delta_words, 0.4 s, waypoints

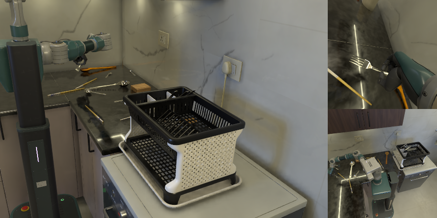R -572 647 2149, 0 100 9, -98 -1 19, 0, tips 17 35 107, 19 53 107, 6 44 64, -10 43 57, -22 42 52. Base. Camera 761, 2 41 91, 100 -4 0

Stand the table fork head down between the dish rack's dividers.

R right 0 tipaway 0 open 1t501504498i500498499m500500500r500499500l501499501 B498504493
